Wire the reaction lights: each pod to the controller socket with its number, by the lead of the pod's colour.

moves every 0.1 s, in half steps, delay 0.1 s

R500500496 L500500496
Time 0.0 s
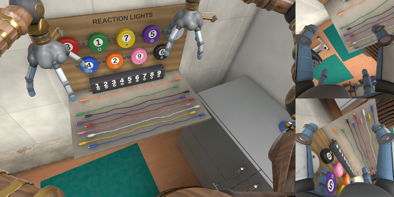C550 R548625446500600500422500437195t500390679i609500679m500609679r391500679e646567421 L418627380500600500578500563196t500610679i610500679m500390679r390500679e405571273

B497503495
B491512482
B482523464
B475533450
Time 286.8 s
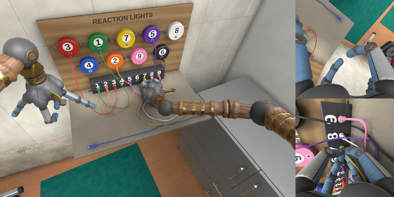C550 R505694445468532589441567455001t500489678i512499680m500510679r491500678e623644358 L416648354500600500518500402020t500520663i644500659m500481663r355500658e386593253

R498500497t500487502i512500500m501514501r485500502 L555582474500488500500e509542511
R500498493t500492501i513500501m501513501r489500502 L558584472500488500500e510544508
R503496489i511501502m501509501r496500501 L559586470500490500500e513550511
R505492481t500498500i511501502m500508501r498500501 L558586472502490499500e515548514
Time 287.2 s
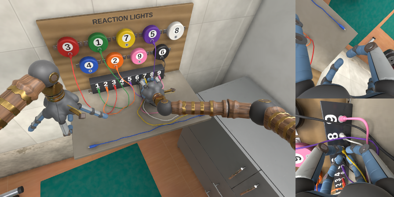C550 R505694446468532589441567455024t500477679i519499677m500521678r478500678e623644358 L426663351499600500525500403020t500520663i644500659m500481663r355500658e387603252

R508488470t500493500i516502501m500512500r493500500 L549584478502490499500
R510480459t500488500i521502500m500517499r488500500 L540580481500492500500
R514470445t500489500i520502500m500517499r488500500e543496493 L524572486
R513460432i516502501e545494494 L510560494502498499500
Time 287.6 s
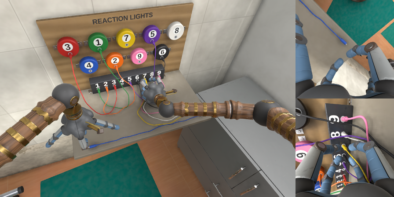C550 R507691440468532589441567455046t500469679i534499678m500535678r471500679e626644357 L439683345499600500533500406020t500520663i644500659m500481663r355500658e390615250

R506452424i506501501m500499501 L502540496
R498450418500500500500i494500501m500493501r499500500 L498524497
R492450416501498502500i490499500
R488454421501492502500i491499500
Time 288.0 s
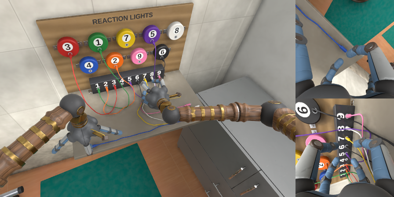C550 R509682427468532589441567455061t500463679i548501679m500544678r463500679e632643357 L440692344499600500534501406020t500520663i644500659m500481663r355500658e392620249

R484460430505484504500m500498500
R481464437509476507500
R480470442512470509500 L499502498
R479472445513468511500
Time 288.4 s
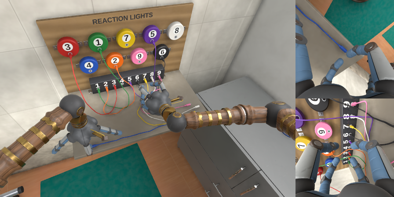C550 R506671409457528586444567450055t500463679i538500679m500538679r463500679e637643356 L440693344500600501534501406020t500520663i644500659m500481663r355500658e392620249

R478472448516470511500
R477472446517470513500
R477472446519470512500e549490485
R478472448519472512500e543490486
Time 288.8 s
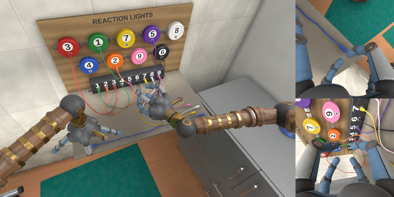C550 R501665399439517578450568446055t500463679i538500679m500537679r463500679e645641354 L440693344500600501534501406020t500520663i644500659m500481663r355500658e392620249

R478472448512474505500
R478470448504476495500
R477468449496474486500
R476468452490474480500
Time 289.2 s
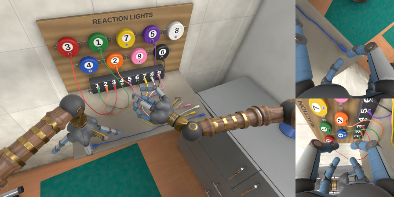C550 R496658386423507564459572443055t500463679i538500679m500537679r463500679e648636356 L440693344500600501534501406020t500520663i644500659m500481663r355500658e392620249

R477466449489472478500
R477466449489470481500
R477466449490470483500
R478468451491470485500
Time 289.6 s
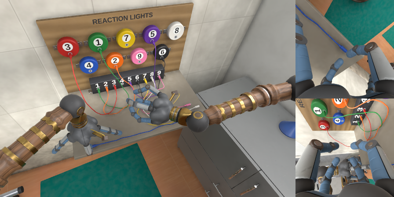C550 R491651375414522546482571432055t500463679i538500679m500537679r463500679e646611368 L440693345500600500534501406020t500520663i644500659m500481663r355500658e392620249

R478472455493472488500
R482478462494474490500
R488486477494482494500
R494494490
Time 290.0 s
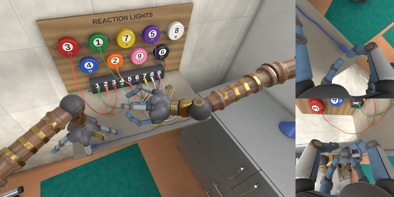C550 R486645364409533526504568426055t500463679i538500679m500537679r463500679e641589373 L440693344500600500534501406020t500520663i644500659m500481663r355500658e392620249

R497498495500498500500
hold
hold
R499502498
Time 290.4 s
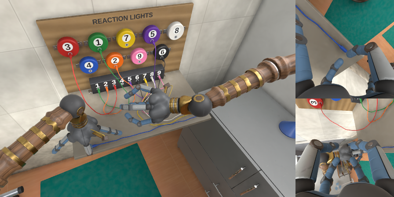C550 R486644363409534522507567426055t500463679i538500679m500537679r463500679e641586373 L440693344500600501534501406020t500520663i644500659m500481663r355500658e392620249

hold
L498510497499500498500
L498520497
L498532497
L498542497500502500500e509510518
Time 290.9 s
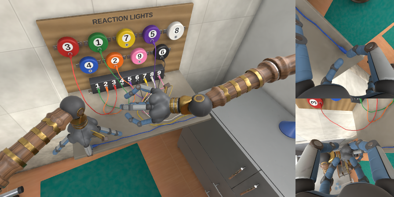C550 R486644363409534522507567426055t500463679i538500679m500537679r463500679e641586373 L440696344500600500534500406020t500520663i644500659m500481663r355500658e392621249

L498542497
L499532498500500500500
L501520497
L499512498
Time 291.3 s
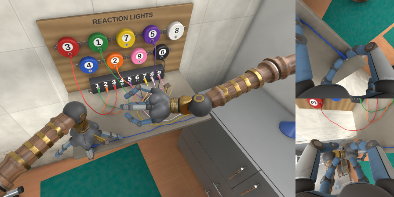C550 R486644363409534522507567426055t500463679i538500679m500537679r463500679e641586373 L440703344500600499533499406020t500520663i644500659m500481663r355500658e394624249

hold
Li503500497m500499501
Li504500496
Lt500500501
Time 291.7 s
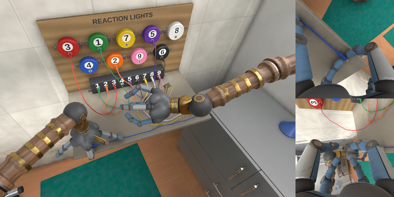C550 R486644363409534522507567426055t500463679i538500679m500537679r463500679e641586373 L440704344500600500533499406019t500520662i644500659m500481662r355500658e394625249

Li505499495m500498501
Lt500498501i503500497m500502501
Lt500495500i502500498m500504500
hold
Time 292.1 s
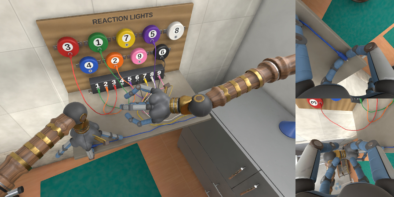C550 R486644363409534522507567426055t500463679i538500679m500537679r463500679e641586373 L440704344500600500533499406019t500519663i645500659m500481662r355500658e394625249

Lt500495500m500505500
L498504497t500496501m500504501
Lt500499500m500501500
Lt500496497i499500500m500507496r504500503
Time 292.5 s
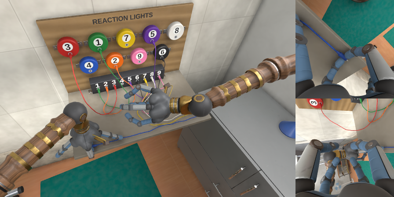C550 R486644363409534522507567426055t500463679i538500679m500537679r463500679e641586373 L440704344500600500533500406009t500513663i644500660m500485663r355500658e394625249

Lt500493494i496500504m500512492r508500506
Lt500492494i492500506m500513491r508500506
L498500497i490500508r508500506
L498494497i492500506r508500506
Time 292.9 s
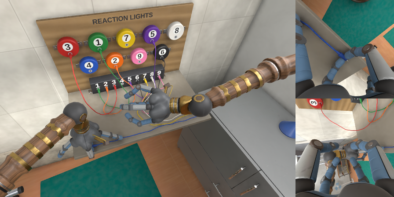C550 R486644363409534522507567426055t500463679i538500679m500537679r463500679e641586373 L440704344501600500533499406007t500513662i642500661m500487662r362500664e394625249

L496480498i492500506r508500505
L497464499i492500506r508500505
L501446502500502500500i492500505r508500505e494466529
L502436508499506498500i492500505r508500505
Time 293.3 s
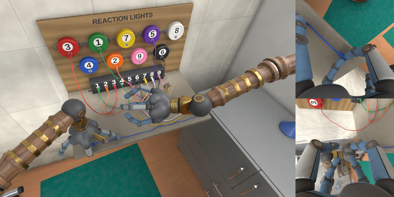C550 R486644363409534522507567426055t500463679i538500679m500537679r463500679e641586373 L440698344501600500533499406007t500513662i633500668m500487662r372500670e393623249

L506436522498514497500i492500505r509500505
L513440537498524492500i492500505r508500504
L515444549498530489500
L516448554500532488500
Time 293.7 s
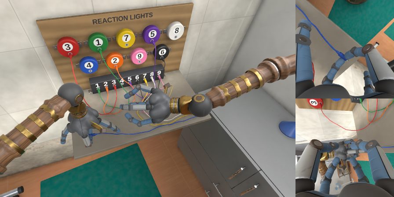C550 R486644363409534522507567426055t500463679i538500679m500537679r463500679e641586373 L442685349503600499523498403007t500513662i625500673m500487662r381500675e392615255

L517450555502534487500e516466574
L518448554502534487500e518464573
L518448554502534487500e521468571
L517452553502532487500e524472567
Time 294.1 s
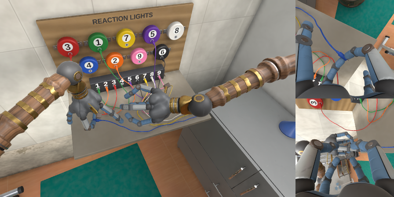C550 R486644364409534522507567426055t500463679i538500679m500537679r463500679e641586373 L447672363513599496494497400007t500513662i621500675m500487662r383500676e394609267

L513462541504524491500e522478557
L507474528503516493500e519480547
L503486512502508496500
hold
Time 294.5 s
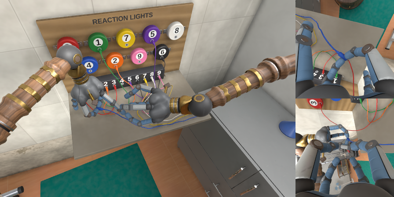C550 R486645364409534522507567426055t500463679i538500679m500537679r463500679e641586373 L450664372519598495477499403007t500513662i621500675m500487662r383500676e397605276

hold
hold
hold
hold
R482506501
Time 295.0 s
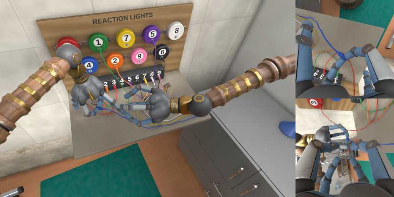C550 R486644363409534522507567426055t500463679i538500679m500537679r463500679e641586373 L450664372519598495477500403007t500513662i621500676m500487662r383500676e397604277

R464512505t500503500i497500500m500497500r503500500
R439520511t500508500i492500500m500492500r509500500
R420526515t500512500i488500500m500488500r512500500
R414530516t500508500i491500500m500491500r508500500
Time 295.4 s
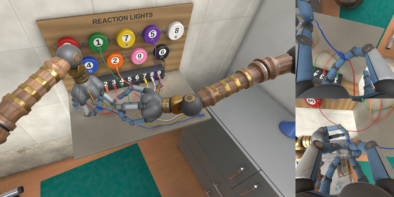C550 R476647366408534522507567426045t500468679i533500679m500533679r468500679e634588375 L450664372519598495477500403007t500513662i621500675m500487662r383500676e397604276

R423530516t500504499i494500498m500494498r506500498
R445532509500500500500t500502500i498500500m500498500r503500500
R465536504t500501499i498500499m500498499r502500499
R479534503t500504499i494500498m500494498r506500498
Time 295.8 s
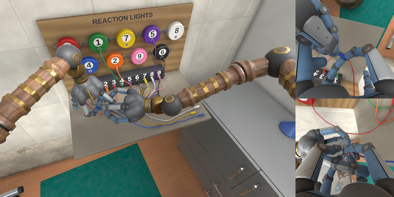C550 R462654369408534521507566426031t500474679i526500678m500526678r475500679e619595377 L450664372519598495477500403007t500513662i621500676m500487662r383500676e397604277

R487530501t500500501i501500500m500501500r501500500
R491520501t500502500i498500499m500497499r503500499
R493512497t500500501i501500502m500501502r499500502
Rt500502499i499500500m500499500r501500500
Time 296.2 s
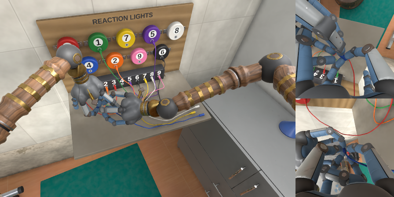C550 R459660370408534522507566426027t500476679i524500677m500523677r478500678e616601377 L450664372519598495477500403007t500513662i621500676m500487662r383500676e397604277

Rt500505498i494500498m500494498r506500498
Rt500502500i498500500m500498500r502500500
R499502498t500503501i498500501m500498501r503500501
Ri499500502m500499502r502500502
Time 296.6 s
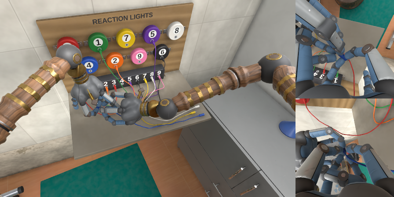C550 R459660370408534522507566426021t500480678i521500678m500520678r481500678e616601377 L450664372519598495477500403007t500513662i621500676m500487662r383500676e397604276

Rt500504501i497500501m500497501r504500501
Rt500505500i495500500m500495500r505500500
Rt500505500i494500500m500494500r506500500
Rt500506500i494500500m500494500r506500500
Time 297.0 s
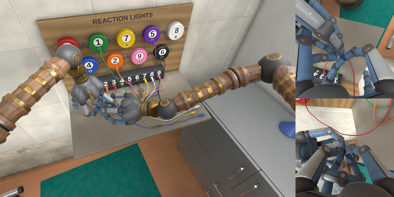C550 R459660370408534522507566426015t500483679i518500679m500518679r484500680e616601377 L450664372519598495477500403007t500513662i621500676m500487662r383500676e397604277

Rt500505500i494500500m500494500r506500500
Rt500506500i494500500m500494500r507500499
Ri494500499m500493499
Rt500503498i496500498m500496498r505500497
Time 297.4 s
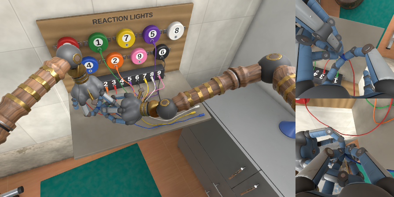C550 R459660370408534522507566426003t500489680i513500680m500512680r489500681e616601377 L450664372519598495477500403007t500513662i621500676m500487662r383500676e397604277

Rt500508496i490500495m500490495r511500495
Rt500511494i485500492m500485492r516500492
Rt500512494i484500491m500484491r518500491
hold
R496502498
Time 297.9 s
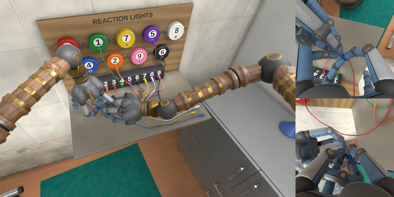C550 R459660370408534522507566426001t500490680i512500680m500511680r491500681e616601377 L450664372519598495477500403007t500513662i621500676m500487662r383500676e397604277

R495502499
hold
hold
hold
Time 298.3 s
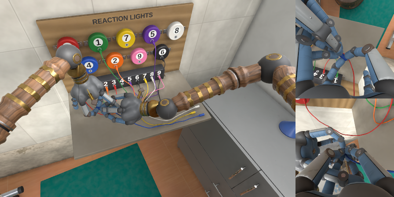C550 R459660370408534522507566426001t500490680i512500680m501511680r491500681e616601377 L450664372519598495477500403007t500513662i621500676m499487662r383500676e397604276

Lt500496497m501506496
Lt500501500m500501500
Lm500499500
Lt500501500m500498500
R496502498 Lt500502499m500498499
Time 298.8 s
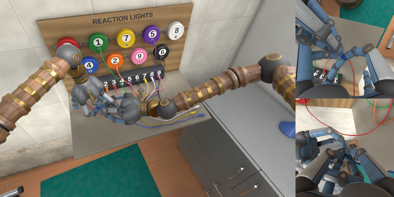C550 R459660370408534522507566426001t500490680i512500680m501511680r491500681e615601377 L450664372519598495477500403010t500514663i621500676m499485663r383500676e397604276

Lt500503499m500497499
Lt500504500m500496500
Li510500494m501497500r488500494
Lt500502501i518500488r481500489
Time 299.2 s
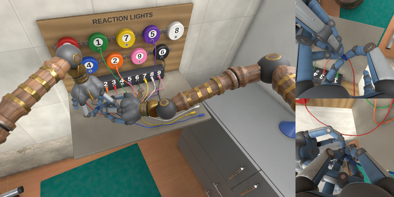C550 R458660370408534522507566426001t500491680i512500680m501511680r491500681e615601377 L450664372519598495477500403016t500517662i621500676m499482662r383500676e397604277

Li518500488m501499500r481500488
L495500499t500501500i513500490r484500489
L487496501i505500496r489500491
L474484504i505500496
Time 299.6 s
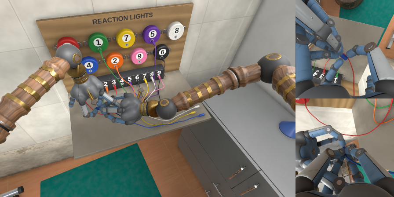C550 R458660370408534522507566426001t500491680i512500680m501511680r491500681e615601377 L450664372519598495477500403019t500519663i638500665m500481662r362500664e397604277

L457468507i506500495r498500498
L446450507i505500496r495500496
L440434508i505500496r495500496
R503502501499502498500 L441436498499494503500i504500496r495500496e497448511
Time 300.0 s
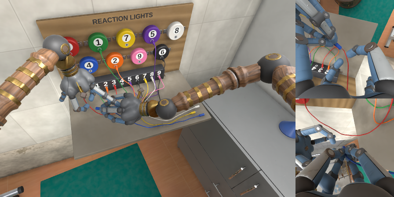C550 R458660370408534522507566426001t500491680i512500680m501511680r491500681e615601377 L440655374519598495477500403020t500520663i642500661m500480662r357500660e396600276

R510508508499508494500 L441452479498486508500
R519514521498516492500 L441474460498478513500i504500496
R528522532497524490500 L444490445500472516500i503500497
R535528540496532489500 L445498439500468516500e479480452
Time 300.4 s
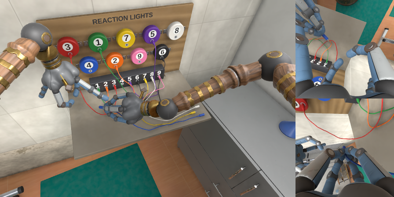C550 R462662374412538529503565424001t500491680i512500680m501511680r491500681e615599377 L427646369513599496490498401020t500520663i642500661m500480662r354500658e393593271

R537530543496534489500e512496500 L445500439502468515500e481480453
R538530545498536492500e512508497 L452502447501472513500i503500497e485484463
R539530546499538494500e513524495 L464502459502480511500
R538532545501538495500 L477502474500488507500i503500497
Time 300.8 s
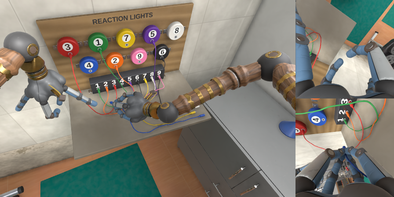C550 R470668383423544546490563423001t500491680i512500680m501511680r491500681e614599377 L417645358503600500511499401020t500520663i641500662m500480662r354500657e387590257

R539532546503538498500 Li503500497
R539532546504538500500 L498502497i506500494
R539532546507536503500 L498502497500500500500
R538532545509536504500
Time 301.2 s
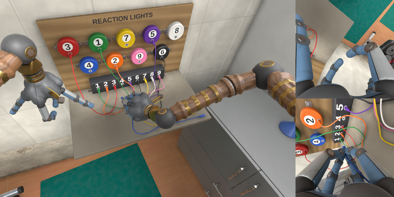C550 R480675395439545566470564429001t500491680i512500680m501511680r491500681e613608375 L414645356500600500516500401020t500520663i639500664m500480662r354500657e386590254

R537532543510536506500e506556483 L498502497
R533530541511532507500e501550483
R528526535511528507500
R518518522509520507500
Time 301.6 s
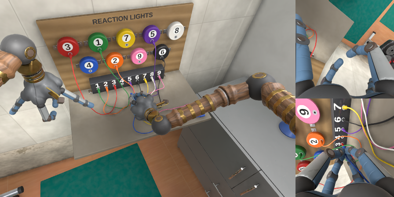C550 R490682406458536583450567445001t500491680i512500680m501511680r491500681e612620372 L414645355500600500516500401020t500520663i640500663m500480662r354500657e386590254

R508508509
R504504502503504501500
hold
hold
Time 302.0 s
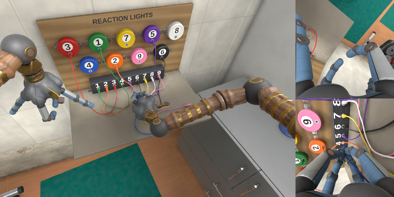C550 R492684409463533587444567451001t500491680i512500680m501511680r491500681e611625370 L414645355500600500516500401020t500520663i640500663m500480662r354500657e386590254

hold
hold
hold
hold
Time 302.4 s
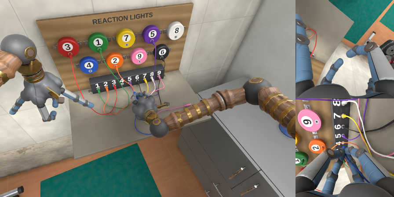C550 R492683409463533587444567451001t500491680i512500680m501511680r491500681e610625370 L414645355500600500516500401020t500520663i640500663m500480662r354500657e386590254

R485502502
R468506509
R454514525501504502500
R446522539501508502500
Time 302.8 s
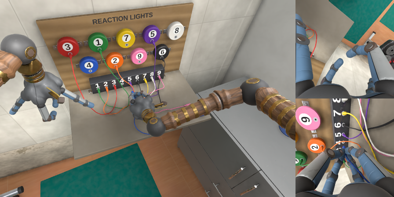C550 R488684411463533587444567451001t500491680i512500680m501511680r491500681e607625370 L414645355500600500516500401020t500520663i640500663m500480662r354500657e386590254

R447526548500508500500
R454526551500506500500e459504494
R460522547e468498498
R467518538
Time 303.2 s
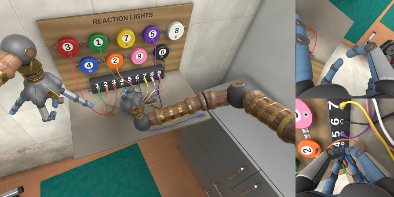C550 R477690422468532589441567455001t500491680i512500680m501511680r491500681e595628367 L414645356500600500516500401020t500520663i640500663m500480662r354500657e386590254

R478510529
R488504519
R495502508
hold
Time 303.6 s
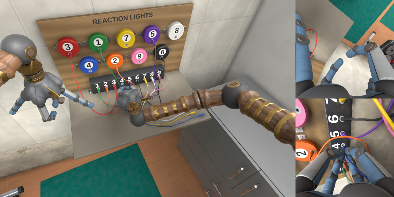C550 R473692428468532589441567455001t500491680i512500680m501511680r491500681e589628367 L414645356500600500516500401020t500520663i640500663m500480662r354500657e386590254

hold
R497500499
R495500503
R492498507
R492498510499502498500
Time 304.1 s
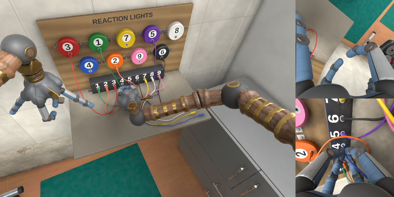C550 R473692429468532589441567454001t500491680i512500680m501511680r491500681e589628367 L414645355500600500516500401020t500520663i640500663m500480662r354500657e386590254

R493500509
R495502508
R499504505
R502508503
